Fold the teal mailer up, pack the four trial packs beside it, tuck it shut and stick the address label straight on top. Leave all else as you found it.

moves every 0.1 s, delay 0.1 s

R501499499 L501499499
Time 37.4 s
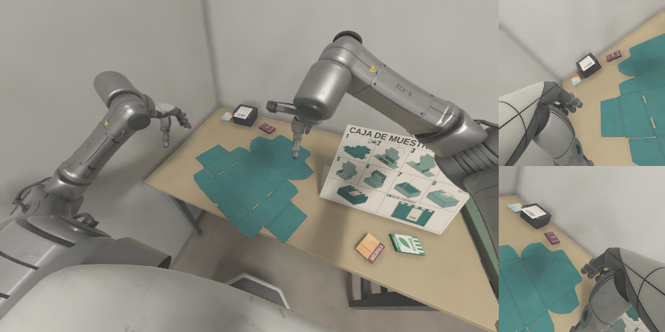C550 R539587349500600500533500594104t509490633i525612635m507613635r489613631e611557299 L435600373500600500467500406104t509510633i525388635m506387635r489387631e375598296

R501496498 L501496499
R501489498e500491500 L500489499e501491502
R500481499e499483500 L500481498e501482501
R500477499e499478500 L500476498e501477500
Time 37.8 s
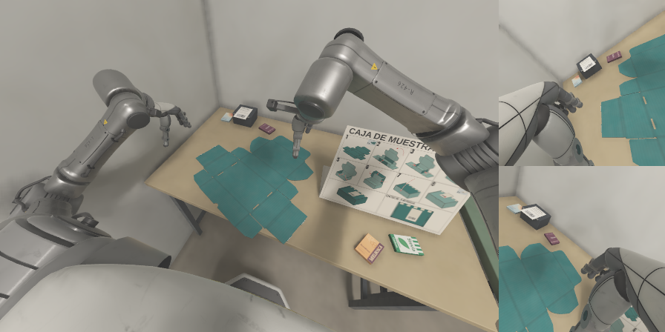C550 R539587349500600500533500594104t509490633i525612635m507613635r489613631e611556299 L435599373500600500467500406104t509510633i525388635m506387635r489387631e375597296

R501479498e500480500 L501478498e501479500
R501485498e500485500 L501484499e501484501
R501493499 L501493499
hold
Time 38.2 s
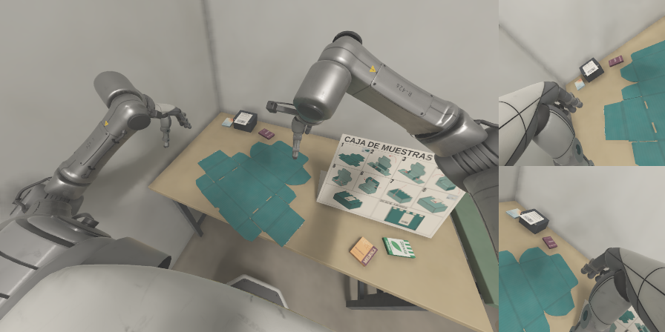C550 R539588349500600500533500594104t509490633i525612635m507613635r489613631e611557299 L435600373500600500467500406104t509510633i525388635m506387635r489387631e375598296

hold
hold
hold
R503518486499505501500t500502501i500498501m500498500r500498500e505497497 L513512510499506501500t500498501i500502501m500502500r500502500
R505538474497511502500t500503501m500499500r500496500e509495495 L525527523497511502500t500497501m500501500r500504500
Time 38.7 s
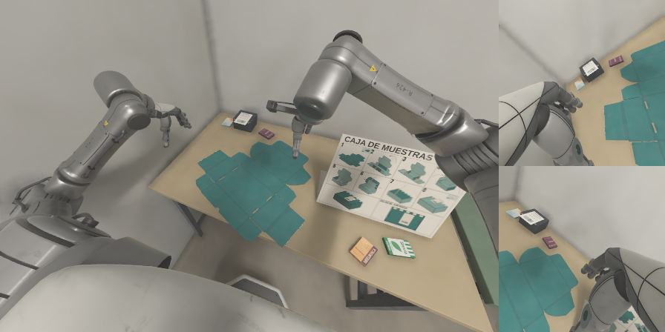C550 R539588348500600500534500594104t509490633i525612635m507613635r489613631e612556299 L435600373500600500466500406104t509510633i525388635m506388635r489387631e376598297

R507548470496514503500t500515503i500491502m500495500e509494495 L531535529496513503500t500485503i500508502m500505500
R507548469495514503500t500502500i500500499m500497500e506493497 L532535530496513503500t500498500i500501500m500503500
R507546469495513503500t500506501i500501500e504492498 L531534528497514503500t500494501i500499500
R506546468495513503500t499514501i500498500m500496500e500496500 L530534527497514502500t499486501i500503500m500504500
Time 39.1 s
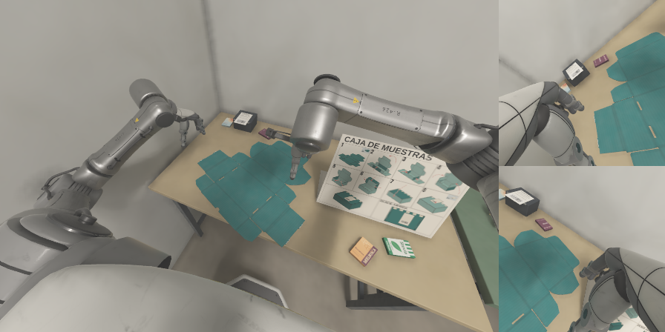C550 R541609335495600494552507585092t510498635i525603637m506609635r489609631e615553297 L447615385495600493449491414091t510502635i525397637m506392635r489391631e386600309

R506546468496513503500t499496499i500505498m500501500e502512498 L531534527497514502500t499504499i500495498m500499500
R507547470496513503500t499499499i500503499m500499500 L531535528497513502500i500496498m500499500
R506548473496511502500t498488497i500505498m500502500 L527538525498511502500
R504551477496509502500t499494499 L522544518498509502500
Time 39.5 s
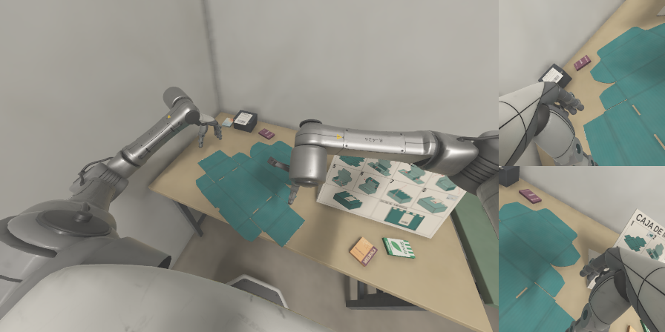C550 R544629323489599490566514573093t510499635i525608636m506608635r489609631e616563295 L460631397490599488434484427096t510504634i525392635m506392635r489391631e399602319

R501553485498506501500 L512549509500506501500
R500551492i500501500 L504548502
R499532496500500500500 L499531499
L500511498501500500500
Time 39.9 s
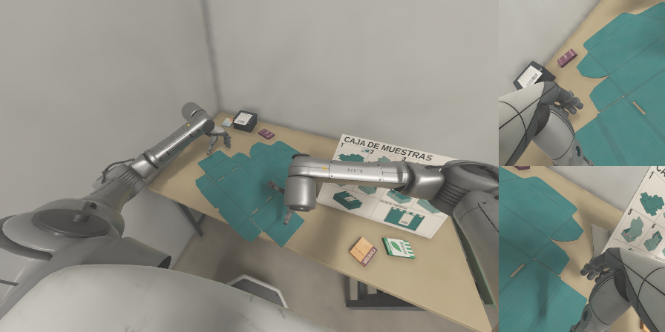C550 R544651317488599488571517568099t509493634i525609635m506608635r489609631e614576292 L464650401487598488429482432099t509506634i525391635m506391635r489391631e404608318

hold
hold
hold
L500499499
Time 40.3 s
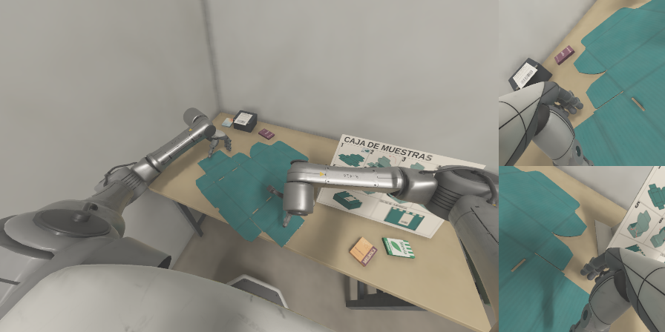C550 R544652318487599488571517568099t509493634i525609635m506608635r489609631e614576293 L464651401487598488429483432099t509506634i525391635m506391635r489391631e404608318

hold
L500498498
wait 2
L501498499
hold
R500502498 L501502499
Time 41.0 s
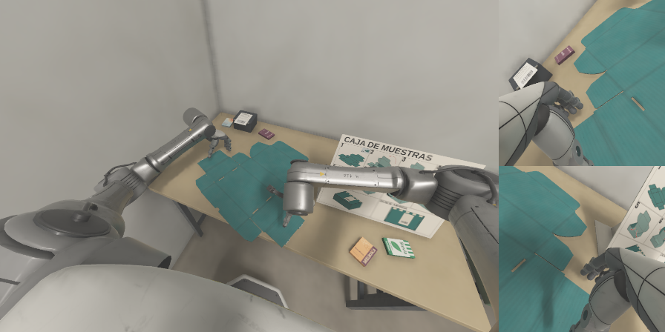C550 R544652318487599488571517568099t509493634i525609635m506608635r489609631e614576293 L464651401487598488429483432099t509506634i525391635m506391635r489391631e404608318

R500509498 L500509499
R500515498 L500515499
R500517499 L500516499
R498513497 L501512495
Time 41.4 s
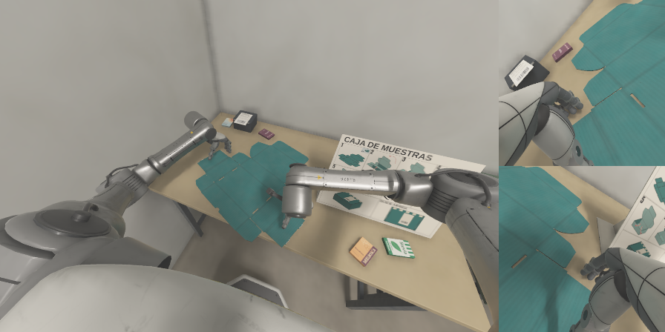C550 R543657317488599488571517568099t509493634i525609635m506608635r489609631e613579292 L463657401487598488429483432099t509506634i525391635m506391635r489391631e405610317

R495505494 L500505490
R493501492 L499500485
R492501491 L499500484
R497501490500498501500 L499500481500498500500
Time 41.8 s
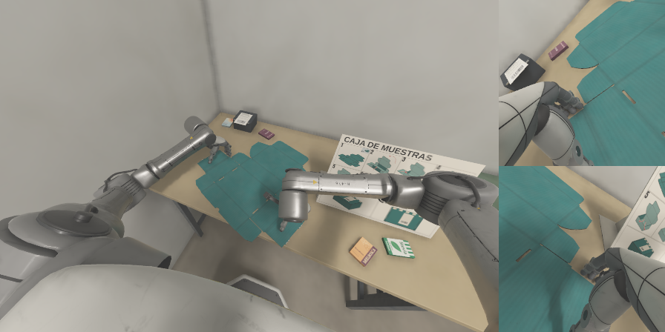C550 R541659315488599489571516568100t509493634i525609635m506610635r489609631e611581293 L463658396487599489429483432099t509506634i524391635m506391635r489391631e402612314

R506501489499495501500m500498501e510501493 L497500475499496500500
R513501488499494501500m500497501 L496500470499494500500i501501501
R516501488499493501500 L496500468499493501500
R516501489499493501500m499499501 L496500467499492501500i501502501
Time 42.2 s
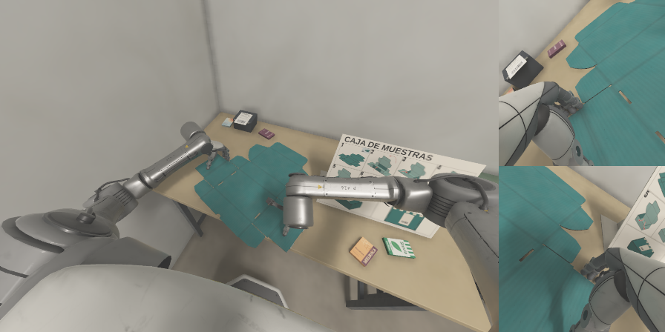C550 R545658311489599488565516574099t509493634i525609635m508607635r489609631e616579290 L462658386489599488435484426100t509506634i525390635m506391635r489391631e397615305

R516501490499493500500 L496500468499493500500e493511476
R515501490499493500500 L496501468499493500500e494511476
R515501490499493501500m498502500 L497501467499493501500i500501500m501502501
R514501490499493501500 L497501466498493501500
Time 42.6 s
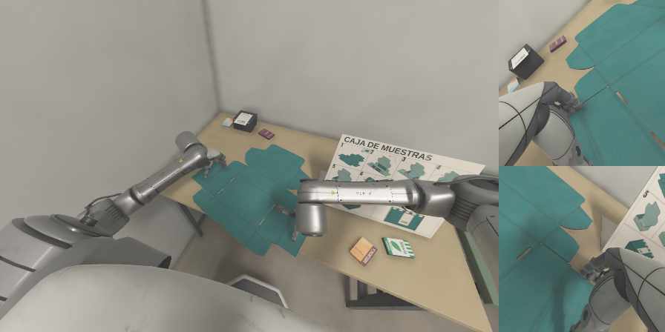C550 R551658308490599487556517581098t509493634i525609635m507607635r489609631e622576286 L460658371491599487444484419099t509506634i525392636m506389635r489391631e393620294

R514501490499493500500m498503500 L497501466498493501500
R514501490500493500500 L497501466498492501500i500499500
R513501491500493501500 L497501466499492501500m500503500
R513501491499493501500m499502501 L498502466499493501500m500503500
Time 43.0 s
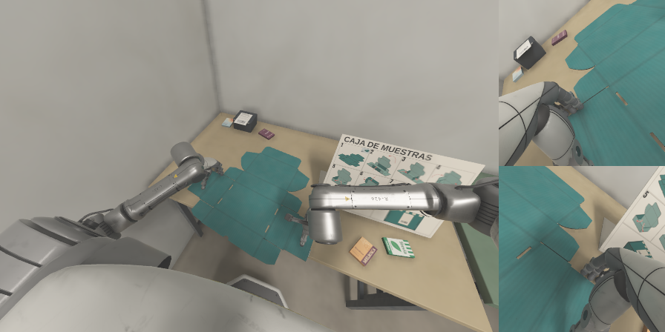C550 R556658305492599486548516586099t509493634i525609635m506608635r489609631e628572282 L459658359492599486453484413099t509506634i525392636m507390635r489391631e390623283

R512501491499493500500 L499502466498493500500m500503500
R512501491499493500500 L499501465498493500500
R512501491499493501500 L499501465498493501500
R511501491499493501500m500501500 L499501465499493501500i500500499
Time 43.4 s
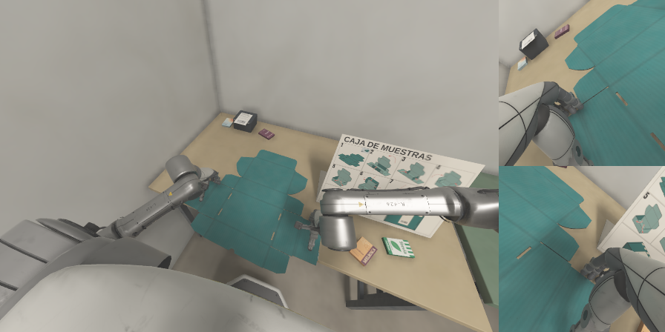C550 R561658302494599486538516591100t509493634i525609635m506610636r489609631e633569278 L458658345494599485462484409099t509506634i525392636m507391635r489391631e389626271

R511501492499493500500 L500501465499493501500
R509495494498494500500 L499492479499494500500t499504499i500495499m500498501r500496500
R504484498m499499500 L499476504500496498500m500497501
R499475503 L500470529503498495500m500496500
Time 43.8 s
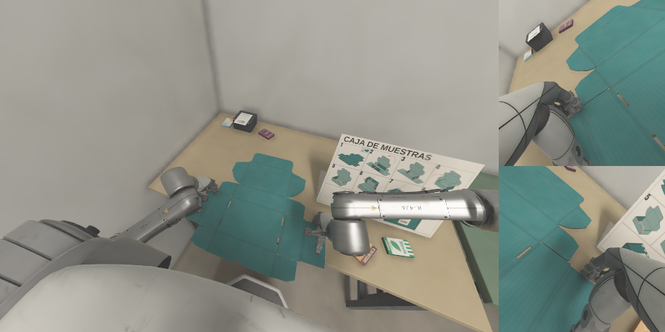C550 R563656300495599484530517594100t509493634i525609635m506610636r489609631e636564275 L457654339496599486470485406104t509510633i525387635m507390636r489387631e389628266

R493473505m500498500 L502478544505498492500m500497499
R488475504 L504486550506497491500i500501500
R485476503 L505488551508497490500
R484477503 L505488551509497490500
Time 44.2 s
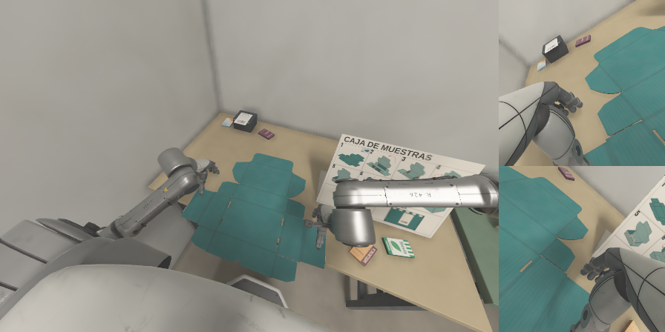C550 R559645302495599484531517594099t509493634i525609635m506609636r489609631e634557279 L460647359509599494472496404104t509510633i525388635m507387635r489387631e393627276

R483477503 L505488551508497490500
R483477504 L505488552508497490500
R483477504 L505488552509497489500
R483477503 L506489551509496489500
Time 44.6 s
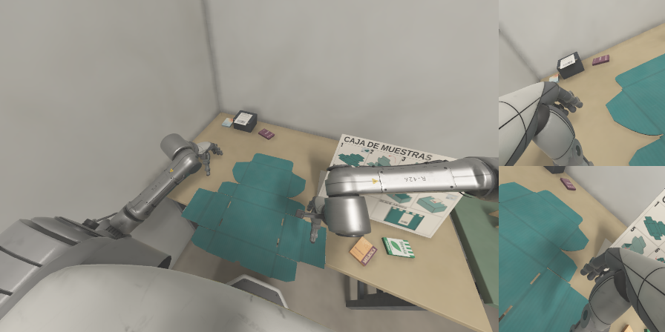C550 R552635304495599484531517594099t509493634i525609635m506609636r489609631e629553285 L462642381524597505476510403104t509510633i525388635m507387635r489387631e398628286

R484477503 L506489551509496490500
R484478503 L506489551509496490500
R484478503 L506489551509496490500
R483477503 L506489551509497490500
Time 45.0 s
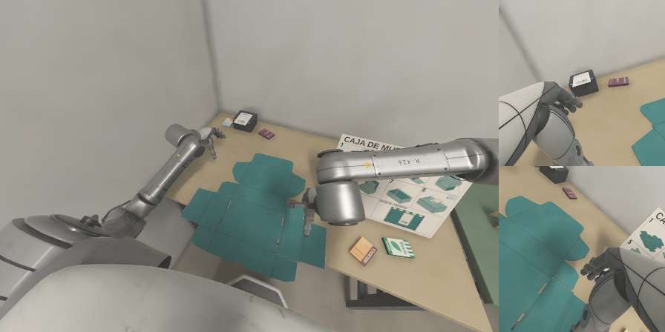C550 R545626305495599484531517594099t509493634i525609635m506609636r489609631e623548291 L465637404537591517483524404104t509510633i525388635m507387635r489387631e406627296

R484477503 L505489551509497490500
R487482502 L504491539507497492500
R494491501 L503495518
hold
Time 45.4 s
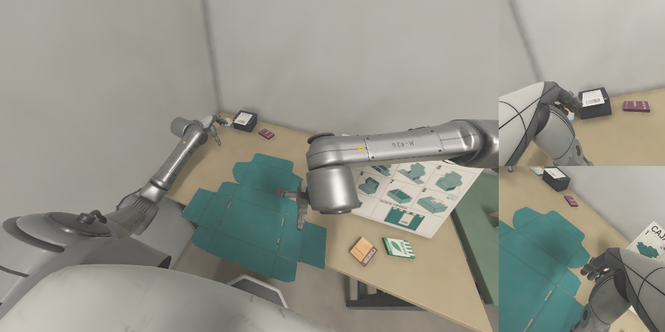C550 R540619307495598483531517594099t509493634i525609635m506609636r489609631e618543294 L467634420546585525489533406104t509510633i525388635m507387635r489387631e413625304

L501498498502499500500
hold
hold
hold
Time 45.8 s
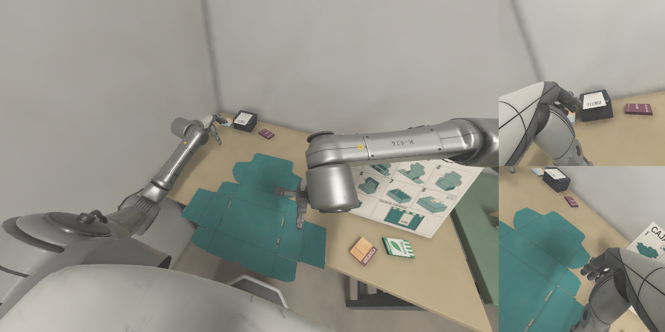C550 R540619307495598483531517594099t509493634i525609635m506609636r489609631e618543294 L467634421546585526490535407104t509510633i525388635m507387635r489387631e413626304

hold
R501500498 L501499499
hold
hold
hold
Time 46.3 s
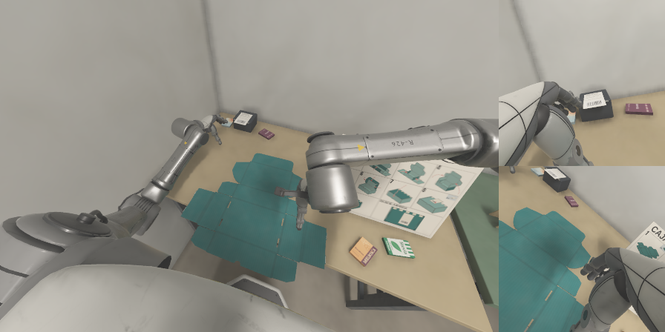C550 R540619307495598483531517594099t509493634i525609635m506609636r489609631e618544294 L467634421546585526490535407104t509510633i525388635m507387635r489387631e413626304

B497500500
B487498498
B474497496
B461495494
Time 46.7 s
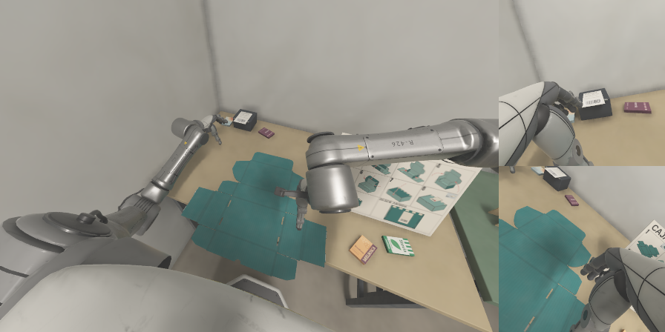C550 R540619305495598483531518594099t509493634i525609635m506609636r489609631e618543292 L467635419546585526490534406104t509510633i525388635m507387635r489387631e413626302

B450494492
B442493491
B438493491
B438493491
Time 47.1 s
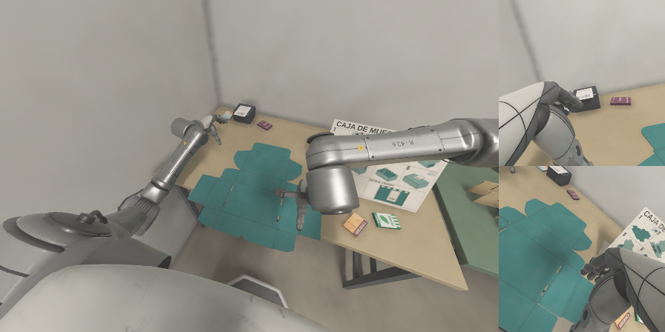C550 R540619306495598484530517594099t509493634i525609635m506609636r489609631e618544295 L467634420546585527490535407104t509510633i525388635m507387635r489387631e413626304

B441493491
B448494492
B457495494
B469496495
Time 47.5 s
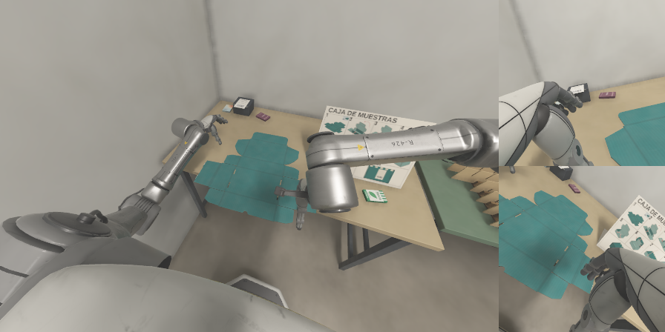C550 R540619307495599484531517594099t509493634i525609635m506609636r489609631e619544296 L468633421546585527490535407104t509510633i525388635m507387635r489387631e414626306

B483498497
hold
hold
R500500500
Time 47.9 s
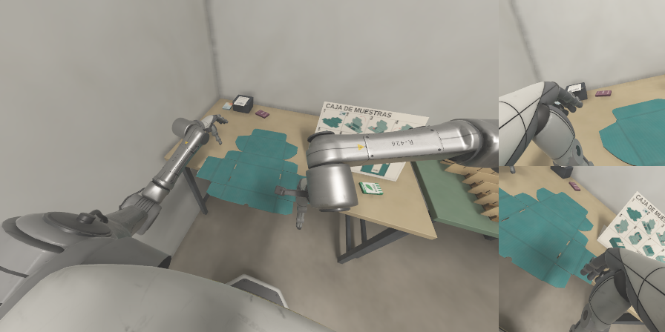C550 R540619307495598483531518594099t509493634i525609635m506609636r489609631e619544294 L468634421546585526490534407104t509510633i525388635m507387635r489387631e414626305

hold
R500498495501500500500
L500497497
hold
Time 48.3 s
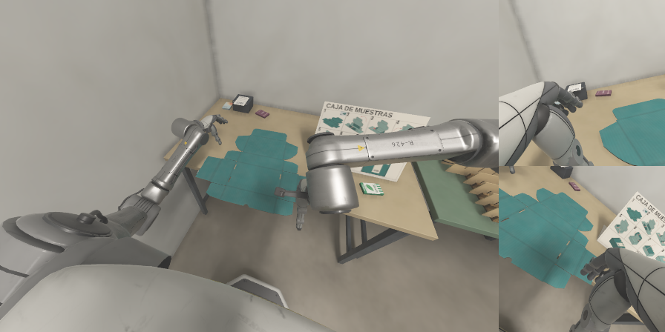C550 R540619307495599484531517594099t509493634i525609635m506609636r489609631e619544295 L467634421546585527490535407104t509510633i525388635m507387635r489387631e413626304

hold
hold
hold
hold
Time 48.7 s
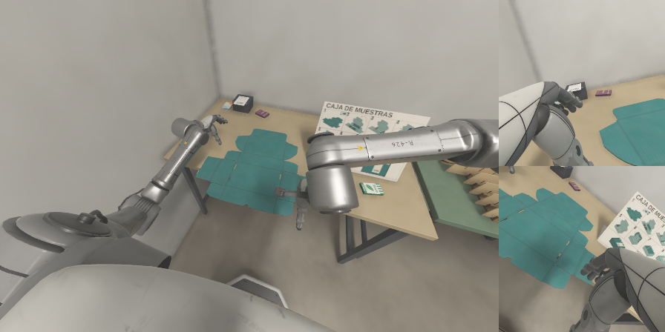C550 R540619307495599484531517594099t509493634i525609635m506609636r489609631e619544294 L467634421546585526490535407104t509510633i525388635m507387635r489387631e413626304

R500500497499501501500
R498502495497502502500
R496503492495505504500
R493505487492508507500e502507499
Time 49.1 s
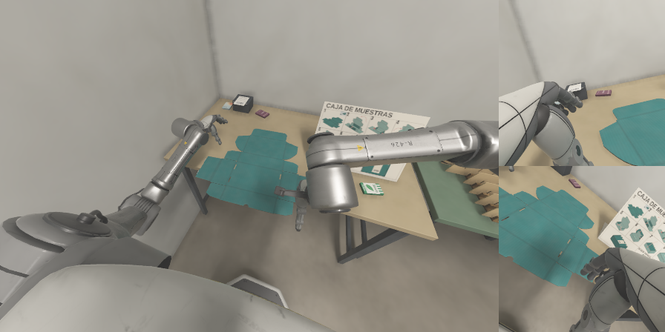C550 R539620305491598480533522592099t509493634i525609635m506609636r489609631e619545294 L467634421546585526490535407104t509510633i525388635m507387635r489387631e413626304

R490506482488511509500e503508498
R487506479485514511500e504511497
R483505477482518512500e504516496 Le501500502
R480502475479521514500e505518495
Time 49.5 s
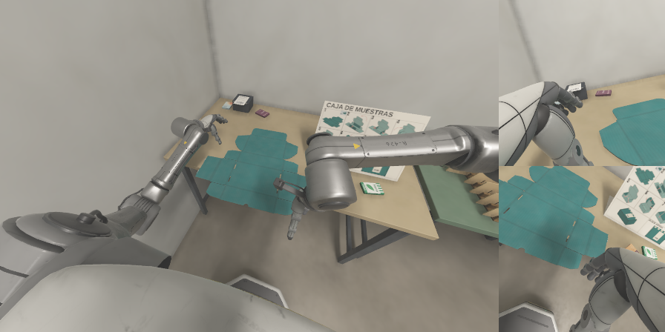C550 R532621296471589464546546576099t509493634i525609635m506608636r489609631e620549294 L467633421546585526490535407104t509510633i525388635m507387635r489387631e413626304

R475498475475525515500e504521495
R472494476472529516500e505524493
R469488480469533516500e505524492
R467482486465536515500e505527491
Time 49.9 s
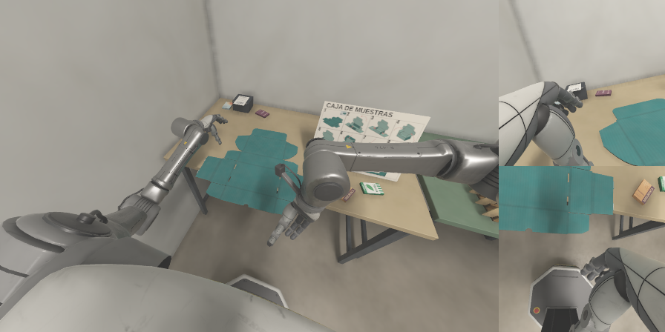C550 R519619286436562454555578529099t509493634i525609635m506608636r489609631e621559292 L467634421546585526490535407104t509510633i525388635m507387635r489387631e413626304

R466477494461539515500e505530489
R467473505457541514500e506532487
R470470517453543512500e506535485
R475470530449544511500e505535484
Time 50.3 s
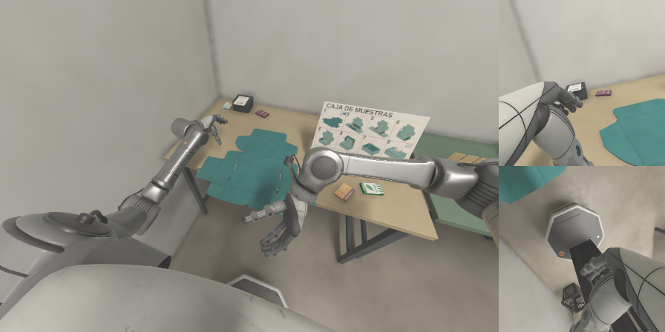C550 R503606289406524476533579449099t509493634i525609635m506608636r489609631e622571288 L467634421546585526490535407104t509510633i525388635m507387635r489387631e413626304

R481472543445544511500e504536482
R487474555443543512500e502539481
R493477567442542515500e499542480
R502485576440542518500e496544478
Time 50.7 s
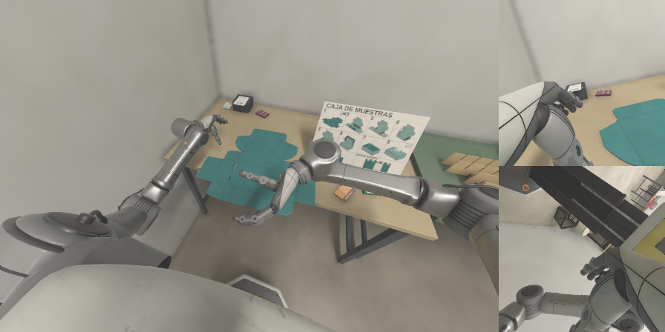C550 R496595314404510526475513404099t509493634i525609635m506608636r489609631e623584282 L467634421546585526490535407104t509510633i525388635m507387635r489387631e413626304

R513498583439541519500e494545476
R519511586442540517500e490542479
R517515581454539512500e486532489
R513516570467536505500e485521497
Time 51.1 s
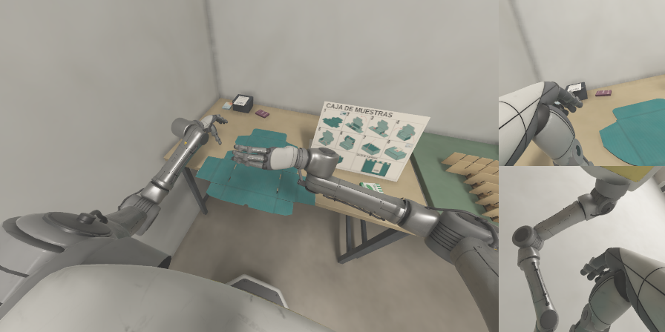C550 R502598351426529561437438453099t509493634i525609635m506608636r489609631e619598276 L467634421546585526490535407104t509510633i525388635m507387635r489387631e413626304

R512519558472532499500
R514524547472529497500
R516530536472526496500
R515534524471523496500e483513503
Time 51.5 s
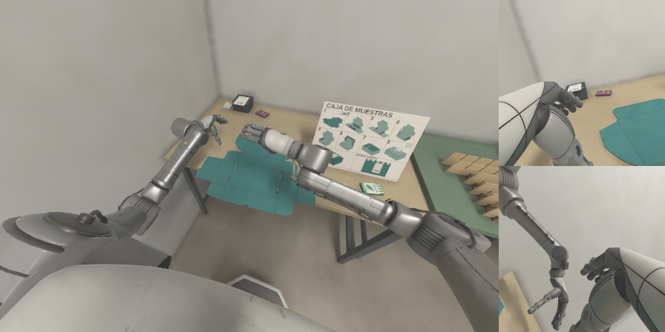C550 R510612374458563566427434516099t509493634i525609635m506608636r489609631e613603278 L467634420546585526490535407104t509510633i525388635m507387635r489387631e413626304

R514535515472520495500e483513503
R512535505473517493500e483511504
R510531497475514492500e485507505
R508527491477511491500e486504506
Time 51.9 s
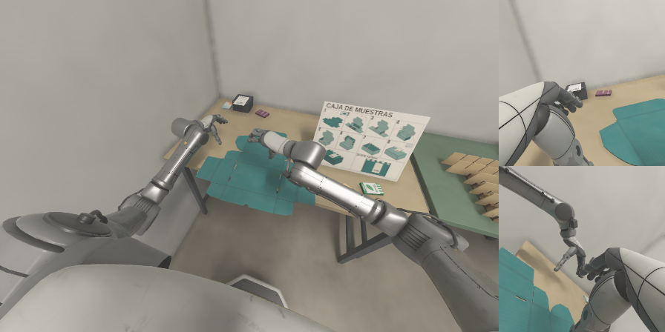C550 R515626376475585546429452552099t509493634i525609635m506608636r489609631e607607279 L467634420546585526490535407104t509510633i525388635m507387635r489387631e413626304

R507524487478509491500e487503507
R506520485480507492500e488502507
R505517483483505492500e489501506
R505513483485503492500e491500505
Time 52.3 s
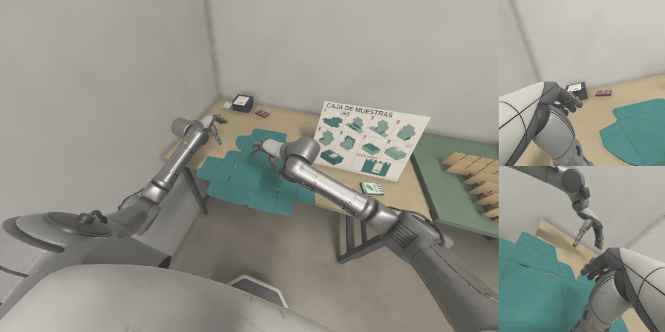C550 R518636369490597521432478570099t509493634i525609635m506608636r489609631e602608281 L467634420546585526490535407104t509510633i525388635m507387635r489387631e413626304

R504510483486502493500e492500505
R504507485488502495500e493499505
R503505488491502496500e494499504
R502503490494501497500e495499503
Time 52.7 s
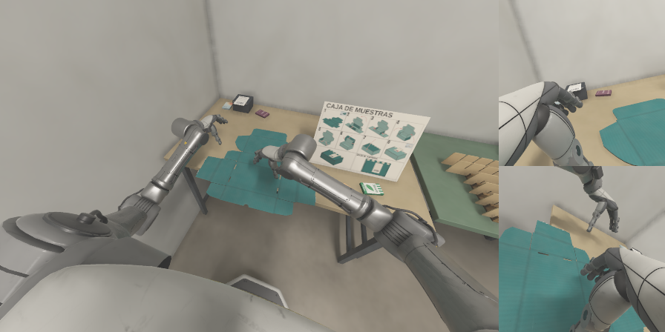C550 R520641362498600504433496574099t509493634i525609635m506608636r489609631e600609282 L467634420546585526490535407104t509510633i525388635m507387635r489387631e413626304

R501502493496500497500e496499503
R501500496
hold
hold
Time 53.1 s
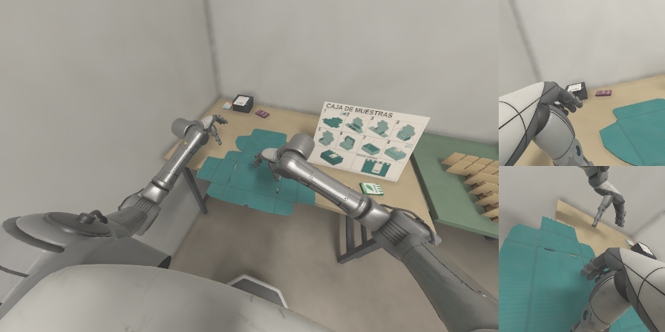C550 R520641361500600500433500574099t509493634i525609635m506608636r489609631e599609282 L467634420546585526490535407104t509510633i525388635m507387635r489387631e413626304

hold
hold
R501499498
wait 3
R500513495 L506509513
R499528492 L511520528
R499534491 L515526535
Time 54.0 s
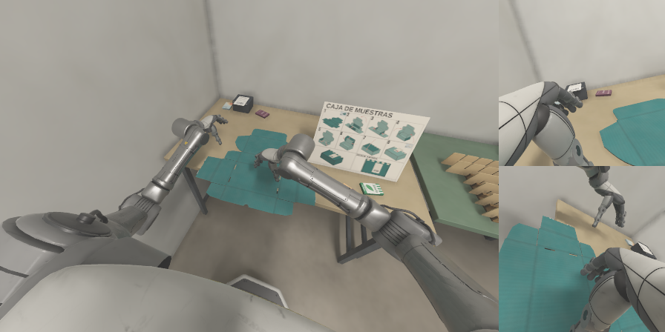C550 R520645360500600500433500574099t509493634i525609635m506608636r489609631e599612280 L469637425546585526490535407104t509510633i525388635m507387635r489387631e417625308

R499532492 L514525534500500500500
R499524494 L513523531
R499517497500500501500 L511521527
R500514498 L510518520
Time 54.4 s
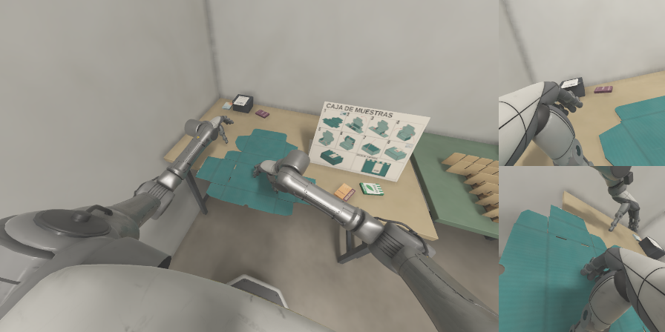C550 R519657357500600500433500574099t509493634i525609635m506608636r489609631e597617275 L475648439547585525489534407104t509510633i525388635m507387635r489387631e427620318

R501513498501500500500 L508514513
R500508497506500498500 L505508505500500499500
R500506496510501495500 L502503501500500498500
R500504495513501494500 L500500500500499497500
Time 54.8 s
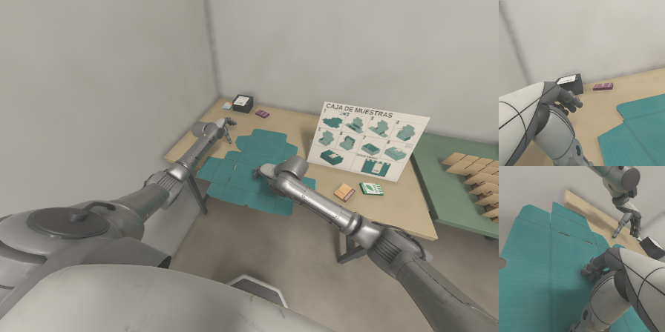C550 R519661357501600506433496574099t509493634i525609635m506608635r489609631e596620273 L477653444548584525489534407104t509510633i525388635m507387635r489387631e430617322

R500504495514500495500m500501500 L501501500499499497500
R501504495514500496500t500501499 L502501500499500497500
R501505495515500496500 L502500500499500497500
R501505495515500495500t500502499m500501500 L501500500499500497500
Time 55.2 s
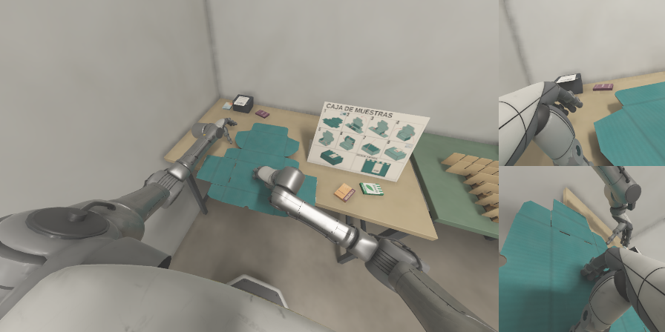C550 R519661357510596525432488572101t509492633i525609635m506609635r489609631e595626266 L478654445552582525492533406104t509510633i525388635m507387635r489387631e431617323

R501505496514500496500 L502500499499500496500
R501504498509500498500t500503501 L509500497498500491500
L518501494496500487500
L522502493495500485500
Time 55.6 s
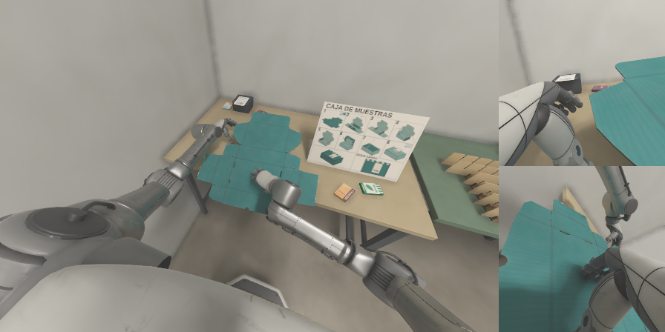C550 R519661356515590540431480570101t509492633i525609635m506609635r489609631e593630261 L481654444560577522495532405104t509510633i525388635m507387635r489387631e432617323

Rt501504501 L523502493496500485500
L523502493496500484500
Rt501504502m501500501 L524502493496500484500
L525502492496500485500
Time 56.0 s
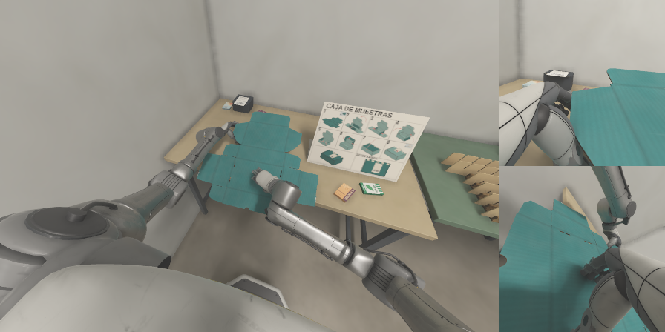C550 R519661356515590540431481570101t509492633i525609635m506609635r489609631e593630261 L491655441576562518502526403104t509510633i525388635m507387635r489387631e436618323

R502504500500500501500t501505502 L525502492496500487500
R503504501495500503500 L517500494497500492500
R503504502489500505500t500504501i500498501 L507497496499500497500
R504504504486500506500t500508501i500495501m500498500 L501496498
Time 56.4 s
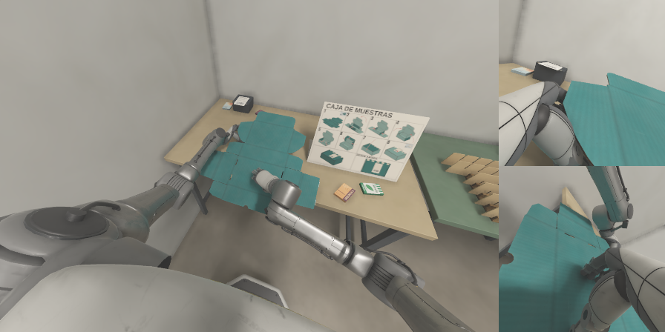C550 R519661356513593535432482571100t509494634i525609635m506610636r489609631e594628264 L499656439585550515505520402104t509510633i525388635m507387635r489387631e439619323

R504504504485499505500t500513502i500492501m500496500 L500496499499500500500t500499500
R504504503485500505500t500515502i500493501 L501495499
R503505503485500505500t500512502i500496501m500495501 L501495499500501500500
R504506502484500505500t499505500i500499500 L500495498
